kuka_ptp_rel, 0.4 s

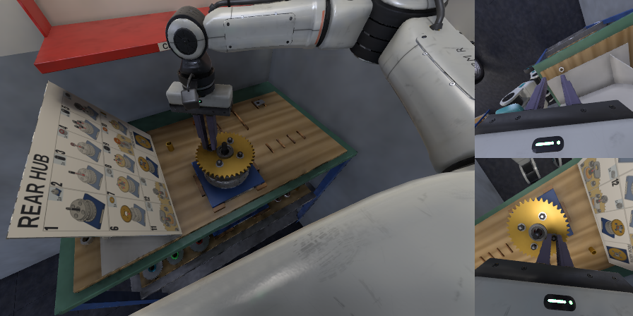R joints 103 26 -100 93 101 -86 97, 471 -93 146, 0 0 -100, 51 86 0, 13. L joints 111 73 -91 112 108 -102 -63, 376 332 224, -3 -10 -99, 97 -25 0, 36. Torso joints 338. Base. Head -24 52. Camera 139 -30 500, 57 -25 -79, -40 -92 0

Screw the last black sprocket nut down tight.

R: PTP_REL {A1 1.57, A2 -0.27, A3 -2.20, A4 -0.05, A5 1.49, A6 1.61, A7 46.86}
R: GRIP(0.0)
L: PTP_REL {A1 -0.03, A2 0.03, A3 -0.02, A4 0.04, A5 -0.03, A6 0.05, A7 -0.01}
